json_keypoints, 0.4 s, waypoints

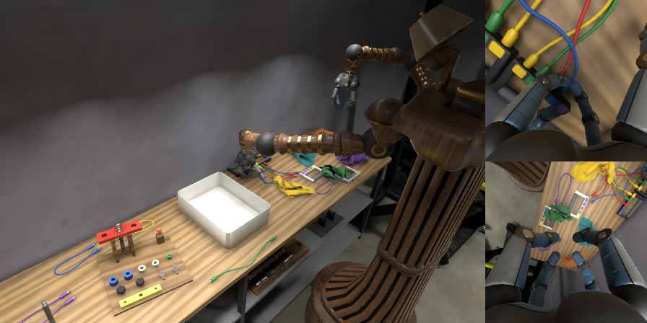R 535 -125 487, 0 0 -100, 98 -20 0, 44, tips 0 -32 178, 31 0 179, 0 31 178, -32 0 179. L 798 298 18, 1 -11 -99, -98 -21 1, 163, tips 0 148 155, 9 9 177, 0 -34 132, -11 13 177. Base. Camera -479 1331 1170, 66 -52 -54, -59 -81 5
{"right": {"points": [534.7, -124.7, 606.9, 504.1, -118.5, 486.7, 566.3, -131.5, 487.0], "thumb": [0.0, -31.7, 178.5], "index": [31.5, -0.1, 178.6], "middle": [0.2, 31.4, 178.5], "ring": [-31.7, -0.1, 178.7]}, "left": {"points": [796.7, 311.4, 137.2, 708.6, 278.7, 19.2, 887.2, 317.7, 16.7], "thumb": [0.0, 148.2, 154.7], "index": [8.6, 8.9, 176.7], "middle": [0.1, -34.2, 132.3], "ring": [-10.7, 13.2, 177.1]}, "base": [0.0, 0.0, 0.000]}

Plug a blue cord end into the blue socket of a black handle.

{"right": {"points": [536.1, -124.4, 606.4, 505.3, -118.4, 486.3, 567.6, -131.3, 486.5], "thumb": [0.0, -31.8, 178.5], "index": [31.3, -0.1, 178.8], "middle": [0.2, 31.5, 178.5], "ring": [-31.8, 0.0, 178.7]}, "left": {"points": [793.1, 312.6, 138.1, 707.4, 279.8, 18.5, 885.6, 319.5, 19.2], "thumb": [0.0, 148.4, 154.5], "index": [-7.7, -4.9, 166.5], "middle": [0.1, -34.3, 132.3], "ring": [6.5, -2.4, 166.6]}, "base": [0.2, 0.0, 0.000]}
